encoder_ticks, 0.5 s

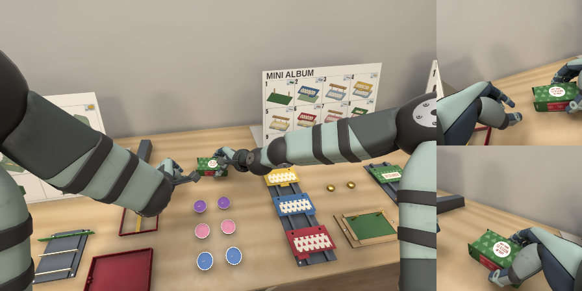R joints 125 18 38 112 10 19 5, 520 7 25, -2 57 -82, 100 4 0, 59, tips 12 3 104, 18 75 105, 3 75 105, -11 75 102. L joints 150 -3 30 141 39 35 71, 462 107 63, 36 -36 -86, -85 -51 -14, 6, tips 13 -26 105, 13 -52 105, 6 -37 62, -8 -34 55. Torso joints 590. Base. Head 0 46. Camera 135 -3 525, 69 0 -72, 0 -100 0
3471,2254,2484,3327,2161,2266,2106,59,12,3,104,18,75,105,3,75,105,-11,75,102,3755,2018,2393,3647,2491,2451,2853,6,13,-26,105,13,-52,105,6,-37,62,-8,-34,55,590,0,0,2048,2048,2570

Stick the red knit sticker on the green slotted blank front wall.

3489,2205,2497,3318,2221,2261,2150,59,12,4,104,18,75,105,3,74,105,-11,74,102,3755,2019,2392,3647,2491,2451,2853,6,13,-26,105,12,-53,106,6,-37,62,-8,-34,55,590,0,0,2048,2048,2571
